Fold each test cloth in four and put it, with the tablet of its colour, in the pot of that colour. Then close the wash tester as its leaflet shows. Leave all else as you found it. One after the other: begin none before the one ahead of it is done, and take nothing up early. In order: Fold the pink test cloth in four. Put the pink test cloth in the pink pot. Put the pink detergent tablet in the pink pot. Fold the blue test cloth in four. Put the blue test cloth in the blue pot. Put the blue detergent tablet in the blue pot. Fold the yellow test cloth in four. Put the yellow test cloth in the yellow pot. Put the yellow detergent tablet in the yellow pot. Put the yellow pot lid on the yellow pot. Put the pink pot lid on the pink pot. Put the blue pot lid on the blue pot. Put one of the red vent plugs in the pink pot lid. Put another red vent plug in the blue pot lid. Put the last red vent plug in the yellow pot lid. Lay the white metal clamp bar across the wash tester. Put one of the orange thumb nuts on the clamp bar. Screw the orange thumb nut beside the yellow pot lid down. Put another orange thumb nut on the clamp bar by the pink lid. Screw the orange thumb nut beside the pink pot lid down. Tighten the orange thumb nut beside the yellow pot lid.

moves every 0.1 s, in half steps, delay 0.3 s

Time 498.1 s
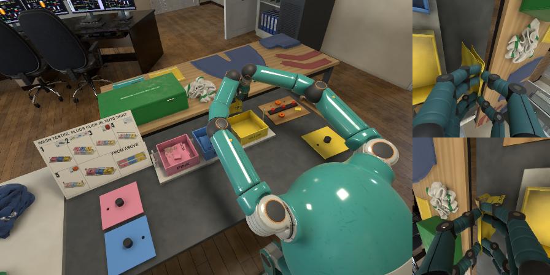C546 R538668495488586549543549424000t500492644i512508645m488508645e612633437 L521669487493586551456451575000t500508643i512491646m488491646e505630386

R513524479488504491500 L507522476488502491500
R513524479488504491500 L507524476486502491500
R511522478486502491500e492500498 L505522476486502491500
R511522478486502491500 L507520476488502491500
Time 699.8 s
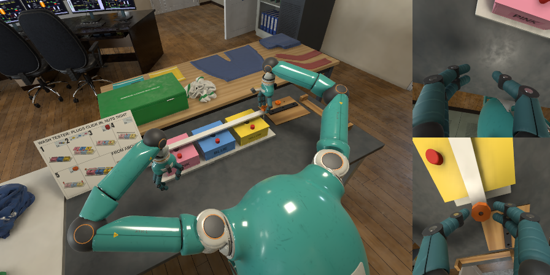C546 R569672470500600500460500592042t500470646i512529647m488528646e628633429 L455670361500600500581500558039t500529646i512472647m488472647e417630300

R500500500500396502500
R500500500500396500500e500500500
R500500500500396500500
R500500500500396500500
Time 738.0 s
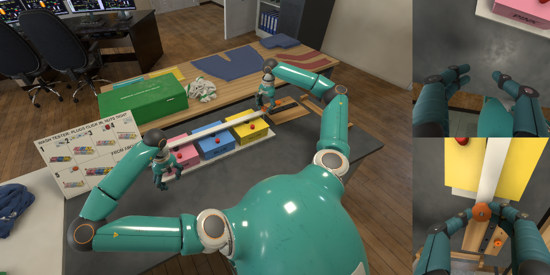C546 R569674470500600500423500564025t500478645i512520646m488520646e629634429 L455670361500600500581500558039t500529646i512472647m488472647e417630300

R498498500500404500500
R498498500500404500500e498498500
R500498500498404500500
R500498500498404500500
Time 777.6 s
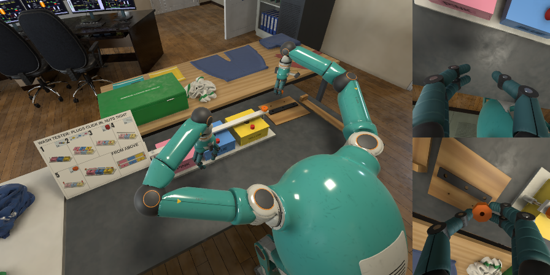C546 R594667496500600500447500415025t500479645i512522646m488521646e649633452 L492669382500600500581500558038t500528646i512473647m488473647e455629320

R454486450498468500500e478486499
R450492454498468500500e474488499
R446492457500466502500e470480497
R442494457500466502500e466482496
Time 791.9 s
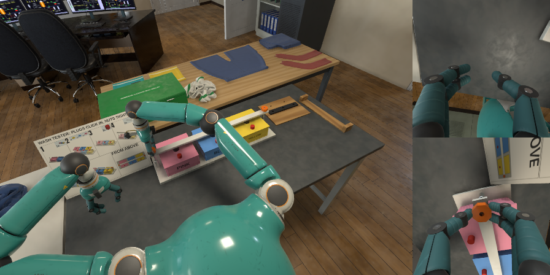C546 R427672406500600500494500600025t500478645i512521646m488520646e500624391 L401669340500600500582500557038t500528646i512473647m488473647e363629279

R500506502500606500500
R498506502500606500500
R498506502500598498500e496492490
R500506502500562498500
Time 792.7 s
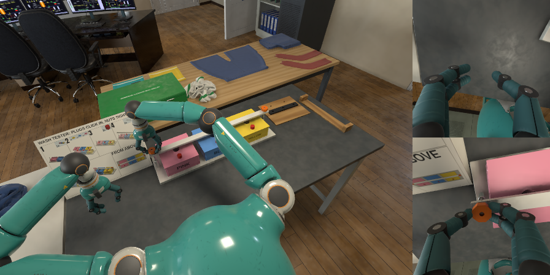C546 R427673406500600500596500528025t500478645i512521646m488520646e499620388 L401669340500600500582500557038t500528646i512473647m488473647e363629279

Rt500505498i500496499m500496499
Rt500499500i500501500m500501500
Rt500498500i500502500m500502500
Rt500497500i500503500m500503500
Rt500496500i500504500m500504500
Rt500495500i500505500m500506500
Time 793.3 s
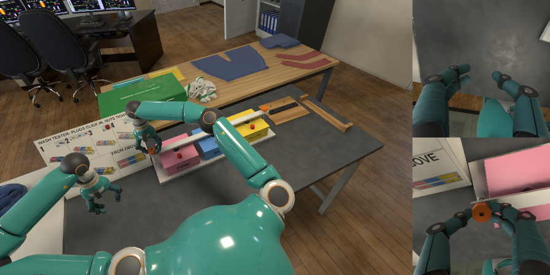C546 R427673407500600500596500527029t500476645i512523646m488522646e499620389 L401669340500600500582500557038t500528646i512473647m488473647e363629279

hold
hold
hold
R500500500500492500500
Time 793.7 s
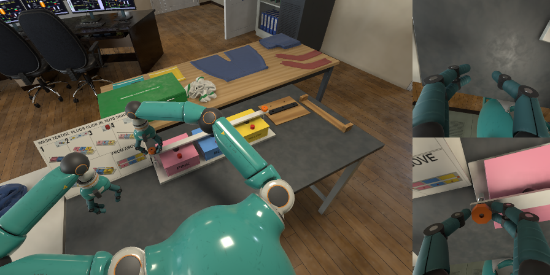C546 R427673407500600500596500527039t500471645i512527646m488528646e499620389 L401669341500600500582500557038t500528646i512473647m488473647e363629279

R500500500500456500500
R500500500500418500500
R500500500500400500500i500501501e500508504
R500500500500396500500
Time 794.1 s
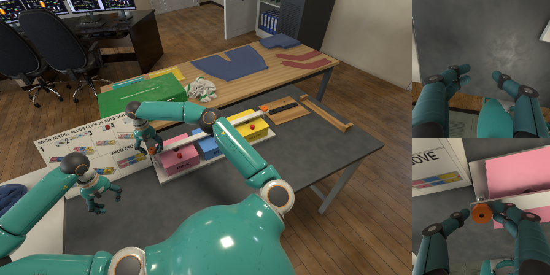C546 R427673407500600500592500540041t500471645i512528646m488529646e499621389 L401669341500600500582500557038t500528646i512473647m488473647e363629279

R500498500500396500500t500499500
R500500500500396500500
R500500500500396500500e500508504
R500500500500396500500
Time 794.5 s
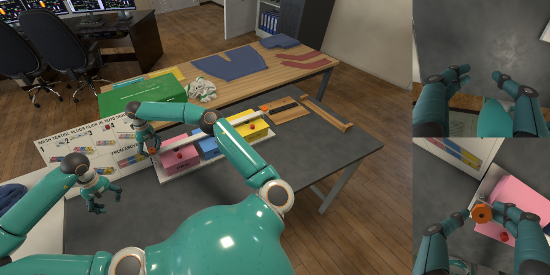C546 R427673407500600500538500593042t500470645i512529647m488529646e499623390 L401669340500600500582500557038t500528646i512473647m488473647e363629279

R500498500500396500500
R502500500500396500500e500506504
R502500500498396500500
R500500500498396500500
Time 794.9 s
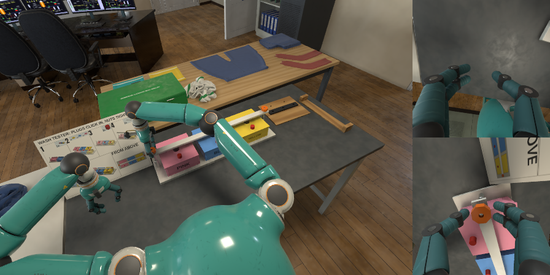C546 R427673407500600500462500592043t500470645i512529647m488529646e499626391 L401669341500600500582500557038t500528646i512473647m488473647e363629279

R498500500500396500500e500504500
R500500500500396500500
R500498500500396500500
R500500500500396500500
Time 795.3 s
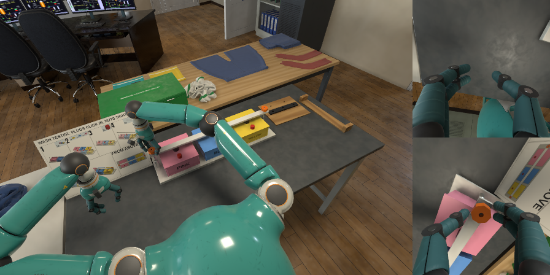C546 R427673407500600500408500538043t500470645i512529647m488529646e499627392 L401669341500600500582500557038t500528646i512473647m488473647e363629279

R500500500500396502500e502504504
R500500500500396500500
R502498500500396500500
R500500500500396500500
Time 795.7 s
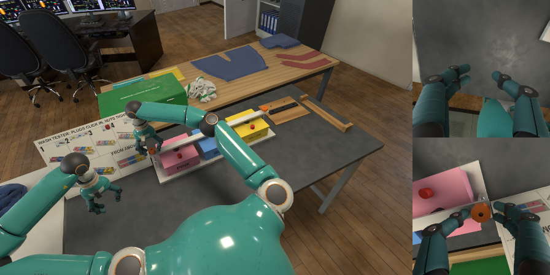C546 R427673407500600500408500461043t500470645i512529647m488529646e499629393 L401669341500600500582500557038t500528646i512473647m488473647e363629279

R500500500500396500500e500500500
R500500500500396500500
R500498500500396500500
R500502500500396500500
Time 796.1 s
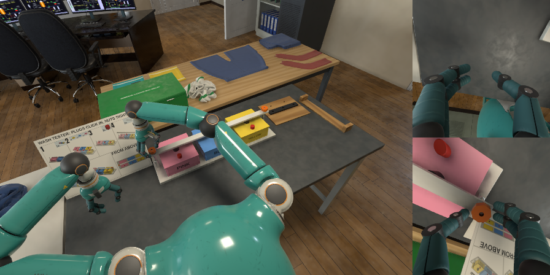C546 R427673407500600500462500407043t500470645i512529647m488529646e499630393 L401669341500600500582500557038t500528646i512473647m488473647e363629279

R500500500500396500500
R500500500500396500500e500502500
R500500498498396500500
R500498500500404500500
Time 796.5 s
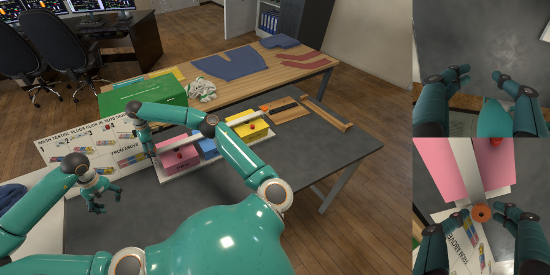C546 R427672407500600500539500408043t500470645i512529647m488529646e499632394 L401669341500600500582500557038t500528646i512473647m488473647e363629279

R500500500500440500500
R500500500500478500500
R500500500
Rt500503501i500495500m500497501
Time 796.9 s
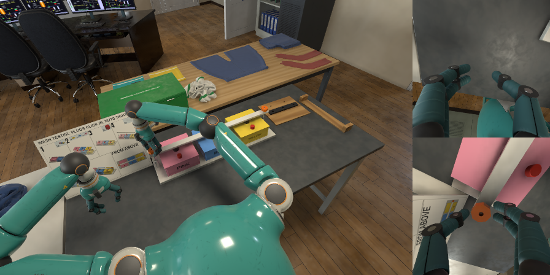C546 R427672407500600500586500450043t500470645i512529647m488529646e498633394 L401669341500600500582500557038t500528646i512473647m488473647e363629279

Rt500504501m500496501
Rt500505500i500494500m500495500
Rt500506500i500494500m500494500
Rt500506500i500494500m500494500
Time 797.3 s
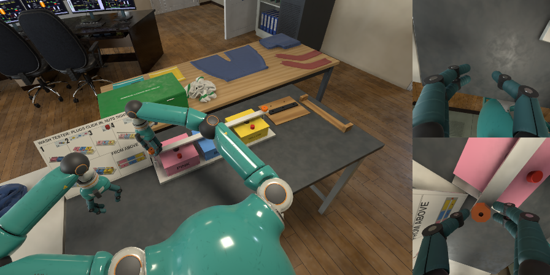C546 R427672407500600500587500451038t500472646i512526647m488527647e499633394 L401669341500600500582500557038t500528646i512473647m488473647e363629279

Rt500501500i500494500m500495500
Rt500502500i500499500m500499500
Rt500510497i500494498m500494498
Rt500519493i500488495m500488495
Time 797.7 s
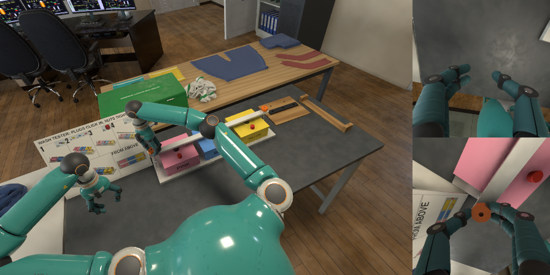C546 R427672407500600500587500451027t500476646i512520647m488521647e499633394 L401669341500600500582500557038t500528646i512473647m488473647e363629279

Rt500524490i500483494m500483494
R500500500500508500500i500484494
R500498500500544500500i500484494e502494498
R500498498500582500500
R500500498500600500500e504488498
R500498500500604500500
R500498500500604500500
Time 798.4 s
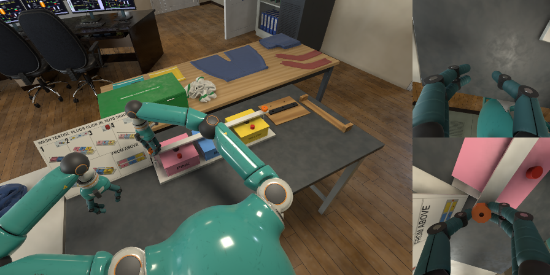C546 R427672407500600500574500433025t500478645i512520646m488520646e499632394 L401669341500600500582500557038t500528646i512473647m488473647e363629279

R500498500500604500500
R500498500500604500500
R500498500500604498500e500488494
R500498500500604498500
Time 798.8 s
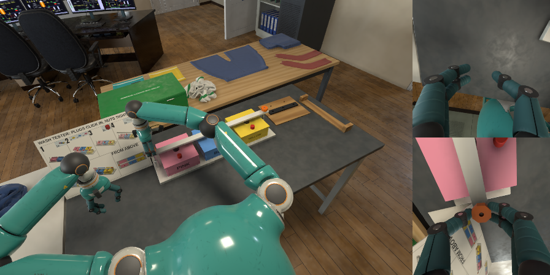C546 R427673407500600500506500400025t500478645i512519646m488520646e499631394 L401669341500600500582500557038t500528646i512473647m488473647e363629279

R500500500502606500500
R500498500502606500500
R500498500500604500500e500488496
R500500500500604500500
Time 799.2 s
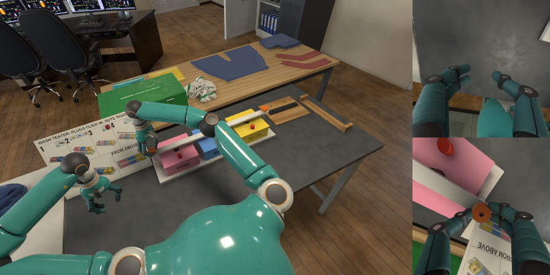C546 R427673407500600500433500425025t500478645i512519646m488520646e499629393 L401669341500600500582500557038t500528646i512473647m488473647e363629279

R500498500500604500500
R500498502500604500500
R500500502500604498500e498488492
R500498502500604498500
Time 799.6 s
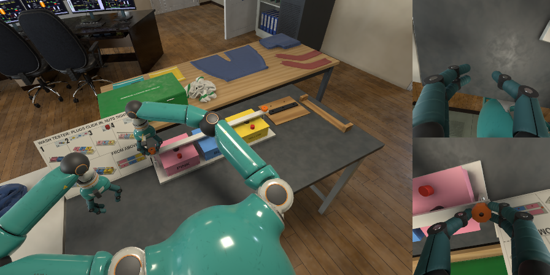C546 R427673407500600500400500495025t500478645i512519646m488520646e500628393 L401669340500600500582500557038t500528646i512473647m488473647e363629279

R500498502500606500500
R500500502500606500500
R502498502500604500500e500488496
R502498502500604500500
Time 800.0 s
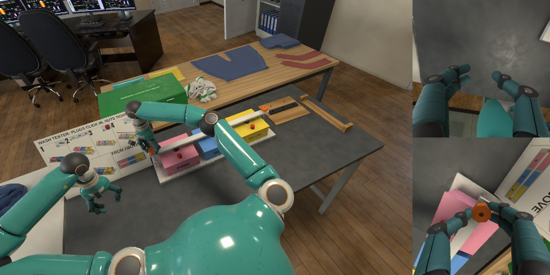C546 R427673407500600500425500567025t500478645i512519646m488520646e499626392 L401669340500600500582500557038t500528646i512473647m488473647e363629279

R502498502500604500500
R502498500500604498500e498488492
R502498500500606498500
R502498500500604500500
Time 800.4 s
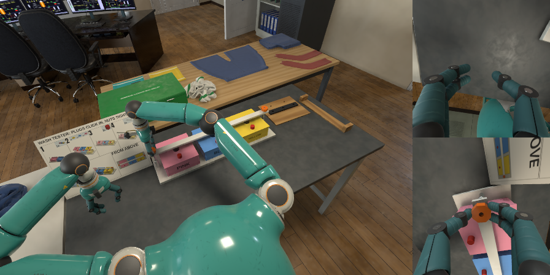C546 R427673407500600500495500600025t500478645i512519646m488520646e500624391 L401669340500600500582500557038t500528646i512473647m488473647e363629279

R502498500500604500500e500488494
R502498500500604500500
R502498500500598500500
R502498500500560500500
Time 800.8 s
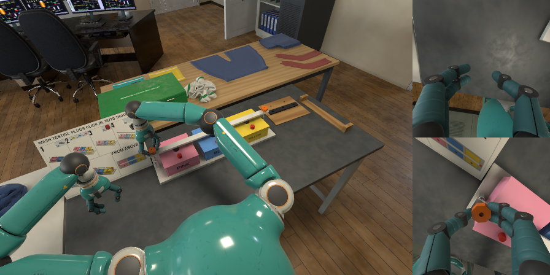C546 R427673407500600500567500575025t500478645i512519646m488520646e500622390 L400669341500600500582500557038t500528646i512473647m488473647e363629279

R502498500500522500500
hold
hold
Rt500517494i500488496m500488496
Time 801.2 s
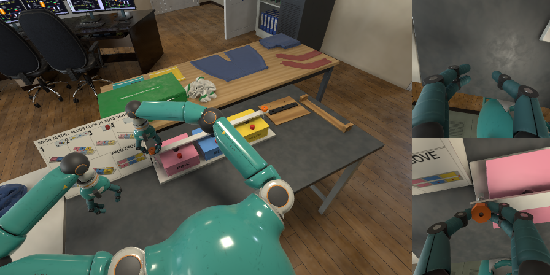C546 R427673407500600500596500527025t500478645i512519646m488520646e500621389 L401669341500600500582500557038t500528646i512473647m488473647e363629279

Rt500506498i500496499m500496499
Rt500499500i500501500m500501500
Rt500498500i500502500m500502500
Rt500498500i500504500m500503500
Rt500497500i500504500m500504500
Rt500494500i500507500m500506500
Rt500496500i500506500
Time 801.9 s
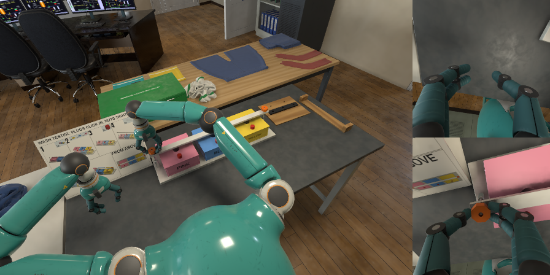C546 R427673407500600500596500527030t500474646i512521647m488522647e500621389 L401669341500600500582500557038t500528646i512473647m488473647e363629279

hold
Rm500502500
R498500500500492500500
R498500500500456500500e496500498
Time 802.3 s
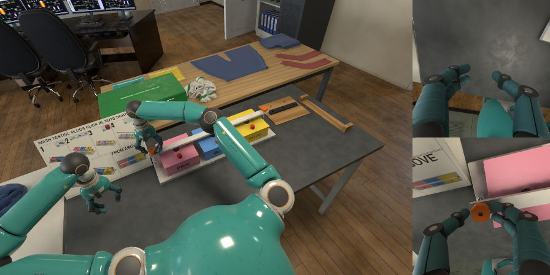C546 R427673407500600500596500527041t500469646i512528647m488528647e500620389 L401669341500600500582500557038t500528646i512473647m488473647e363629279

R500502500500418500500
R500500500500400500500
R502500500500396500500
R500500500500396500500e500508504
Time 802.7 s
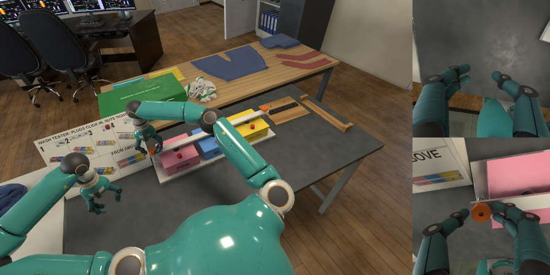C546 R427673407500600500588500548043t500469646i512529647m488529647e500621389 L401669341500600500582500557038t500528646i512473647m488473647e363629279

R500500500500396500500
R500500498500396500500
R500502500500396500500e500508504
R500502502500396500500
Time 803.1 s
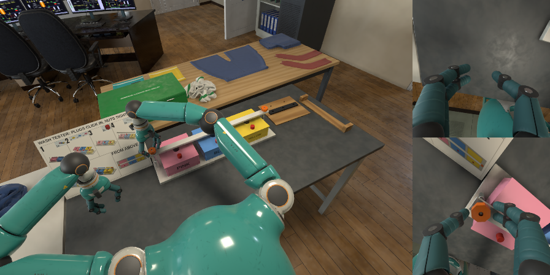C546 R427673407500600500529500596043t500469646i512529647m488529647e500623391 L401669341500600500582500557038t500528646i512473647m488473647e363629279

R500500500500396500500
R500500500500396500500
R500500500500396500500e500506502
R500500500500396500500
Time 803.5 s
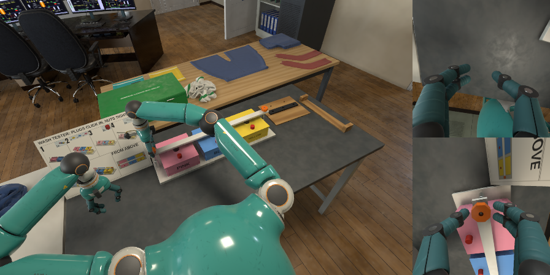C546 R427673407500600500453500588043t500469646i512529647m488529647e500626392 L401669341500600500582500557038t500528646i512473647m488473647e363629279

R500498498500396500500
R500500500498396500500e500504500
R500502500498396500500
R500500500500396500500
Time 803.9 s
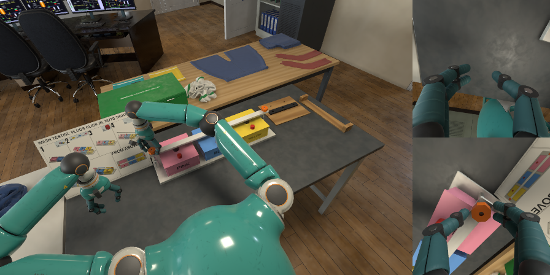C546 R427673407500600500404500529043t500469646i512529647m488529647e500628393 L401669340500600500582500557038t500528646i512473647m488473647e363629279

R500500500500396500500
R500500500500396500500e500502500
R500500500500396502500
R500500500500396502500
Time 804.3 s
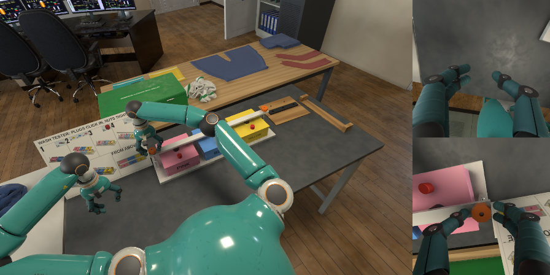C546 R427673407500600500412500453043t500469646i512529647m488529647e499629393 L401669341500600500582500557038t500528646i512473647m488473647e363629279

R500500500500396500500
R500500500500396500500
R500500500500396500500e498502500
R500500500500396500500
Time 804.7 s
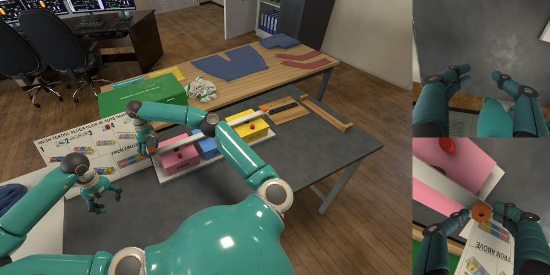C546 R427673407500600500471500404043t500469646i512529647m488529647e499631394 L401669341500600500582500557038t500528646i512473647m488473647e363629279

R500500500500396500500
R500502500500396500500e500502500
R500500500500402500500
R500498500500438500500
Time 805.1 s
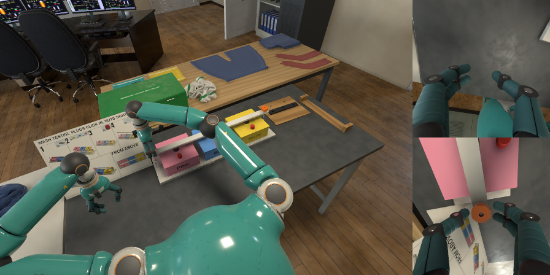C546 R427672407500600500547500412043t500469646i512529647m488529647e499632394 L401669341500600500582500557038t500528646i512473647m488473647e363629279

hold
hold
Rt500505500i500496500m500496500
Rt500506500i500495500m500495500
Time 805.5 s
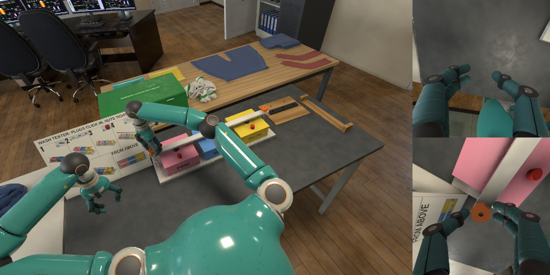C546 R427672407500600500587500451043t500469646i512529647m488529647e499632394 L401669341500600500582500557038t500528646i512473647m488473647e363630279

Rt500506500i500495500m500495500
Rt500506500i500495500m500495500
Rt500501500i500495500m500495500
Ri500495500m500495500
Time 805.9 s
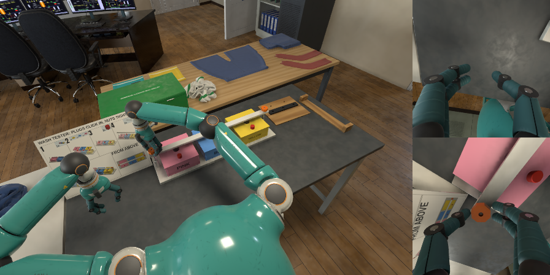C546 R427673407500600500587500451035t500474646i512525647m488525647e499632394 L401669341500600500582500557038t500528646i512473647m488473647e363630279

Rt500500499i500495500m500499500
Rt500507498i500497499m500497499
Rt500516495i500492497m500491497
Rt500522492i500487495m500486495
R500500500500506500500m500486495
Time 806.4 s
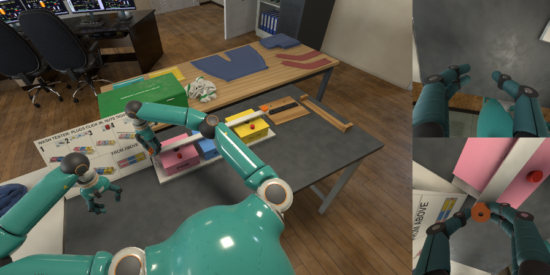C546 R427673407500600500587500451028t500476646i512520647m488521647e499632394 L401669341500600500582500557038t500528646i512473647m488473647e363630279

R500500500500542500500i500486495m500485495
R500500500500582500500t500521492i500485495
R500500498500602500500m500484495e504494500
R500500498500604500500i500485494
R500500500500604500500t500522491i500484494m500484494
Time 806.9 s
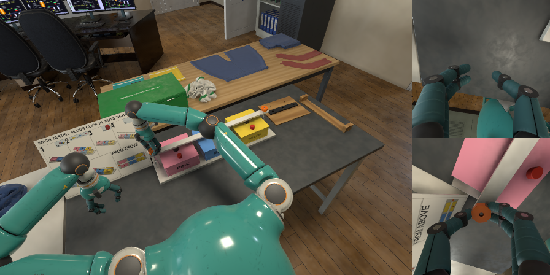C546 R427673407500600500574500433026t500478645i512520646m488520646e498632394 L401669341500600500582500557038t500528646i512473647m488473647e363630279

R500500500500604500500e502492498
R500500500500606500500
R500500500500604500500
R500500500500604498500e500492496
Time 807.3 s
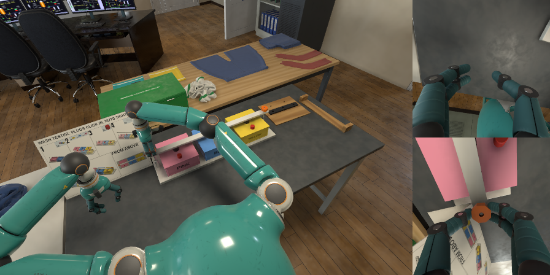C546 R427673407500600500506500400025t500478645i512519646m488520646e499631394 L401669341500600500582500557038t500528646i512473647m488473647e363629279

R500500500500604498500
R500500500502606500500
R500500500500604500500e500492498
R500500500500604500500
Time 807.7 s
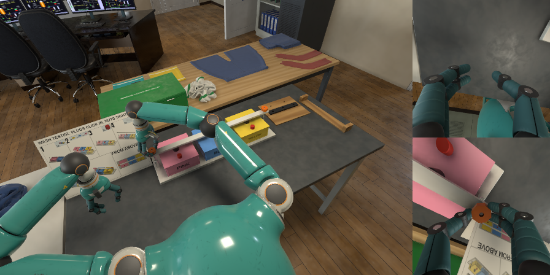C546 R427673407500600500433500425025t500478645i512519646m488520646e499629393 L401669341500600500582500557038t500528646i512473647m488473647e363629279

R500500500500604500500
R500500500500604500500e500492498
R500500502500604498500
R500500502500606498500e498488492
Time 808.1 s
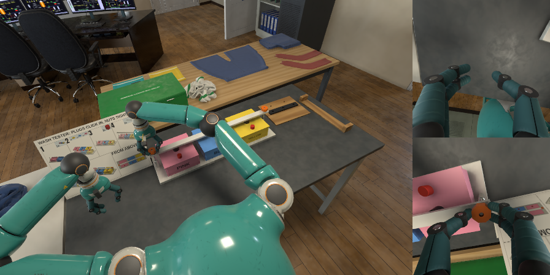C546 R427673407500600500400500495025t500478645i512519646m488520646e500628393 L401669340500600500582500557038t500528646i512473647m488473647e363629279

R500500502500606500500
R500500502500604500500
R502500500500604500500
R502500500500604500500e500484496
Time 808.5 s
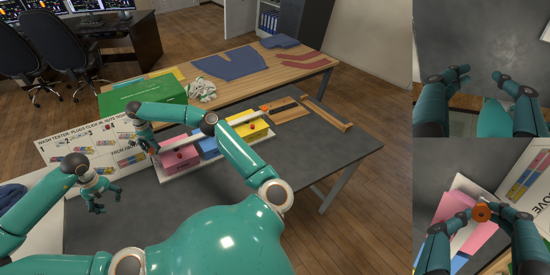C546 R427673407500600500426500567025t500478645i512519646m488520646e499626392 L401669340500600500582500557038t500528646i512473647m488473647e363629279

R502500502500604498500
R500500500500606498500
R502500500500606500500
R502500500500604500500e500486494
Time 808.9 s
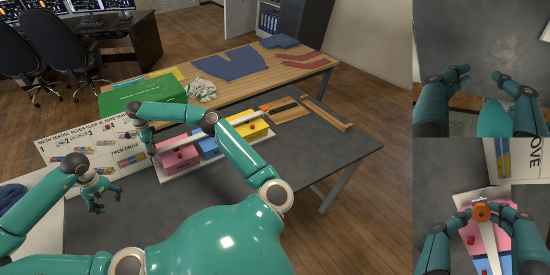C546 R427673407500600500494500600025t500478645i512519646m488520646e500624391 L401669341500600500582500557038t500528646i512473647m488473647e363629279

R502500500500604500500
R502498500500604500500
R502498500500596500500
R500500500500560498500
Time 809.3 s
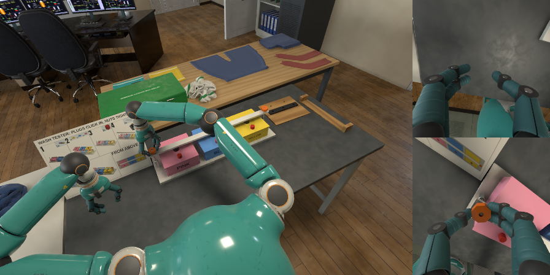C546 R427673407500600500567500574025t500478645i512519646m488520646e500622390 L401669341500600500582500557038t500528646i512473647m488473647e363629279

R500498500500522500500
R502498500500504500500
hold
hold
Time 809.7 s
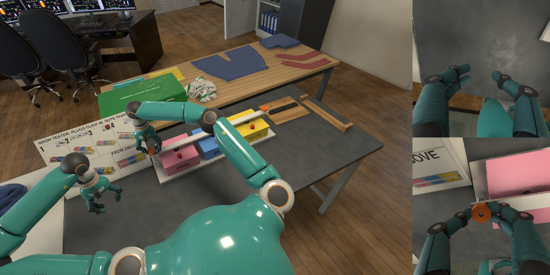C546 R427673407500600500596500527025t500478645i512519646m488520646e499621389 L401669341500600500582500557038t500528646i512473647m488473647e363629279

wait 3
Rt500512496i500491497m500491497
Rt500501500i500499500m500499500
Rt500499500i500501500m500501500
R500500500t500498500i500503500m500503500
Rt500497500i500504500m500504500
Rt500495500i500508500m500507500
hold
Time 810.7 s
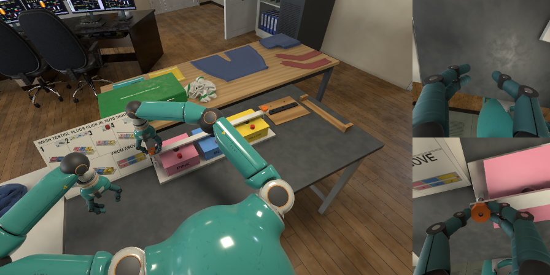C546 R427673407500600500596500527030t500475646i512521646m488522646e500621389 L401669341500600500582500557038t500528646i512473647m488473647e363629279

hold
hold
hold
R500500500500480500500
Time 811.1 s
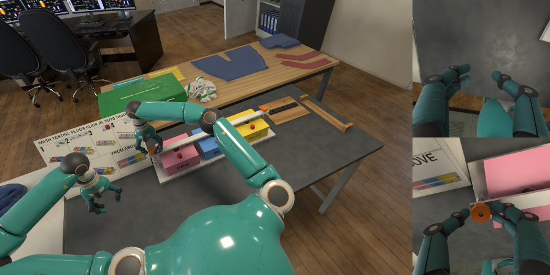C546 R427673407500600500596500527042t500470646i512528646m488528646e499621389 L401669341500600500582500557038t500528646i512473647m488473647e363629279

R500500500500440500500e500500500
R500500500500408500500
R500500500500398500500
R500500500498396500500
R500500500498396500500e502510504
